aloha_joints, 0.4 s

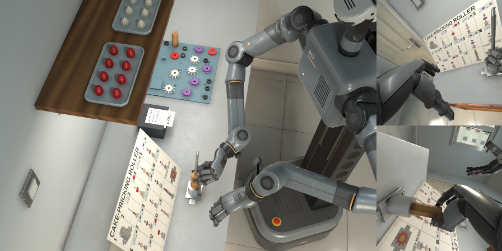R joints 44 26 -84 86 -45 -47 43, 582 92 930, 90 -15 -41, 25 95 20, 13, tips 18 25 124, 25 65 124, 6 45 64, -14 43 57. L joints 21 93 -35 131 50 -54 61, 530 301 1049, 1 0 -100, -100 0 -1, 96, tips 17 13 122, 29 -106 123, 6 -107 125, -18 -107 121. Torso joints 736. Base. Camera 841 835 2437, -16 -53 -83, -96 28 1
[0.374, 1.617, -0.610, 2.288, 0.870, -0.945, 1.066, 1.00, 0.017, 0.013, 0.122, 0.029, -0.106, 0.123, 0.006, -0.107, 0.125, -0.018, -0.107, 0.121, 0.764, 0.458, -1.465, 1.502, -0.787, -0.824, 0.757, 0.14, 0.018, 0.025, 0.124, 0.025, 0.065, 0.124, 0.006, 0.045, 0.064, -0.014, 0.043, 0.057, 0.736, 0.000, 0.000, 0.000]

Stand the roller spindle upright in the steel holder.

[0.373, 1.618, -0.610, 2.289, 0.869, -0.944, 1.067, 1.00, 0.017, 0.013, 0.122, 0.029, -0.106, 0.123, 0.006, -0.107, 0.125, -0.018, -0.107, 0.121, 0.749, 0.419, -1.499, 1.389, -0.875, -0.800, 0.866, 0.00, 0.021, 0.046, 0.118, 0.024, 0.046, 0.117, 0.006, 0.045, 0.064, -0.013, 0.043, 0.057, 0.736, 0.000, 0.000, 0.000]
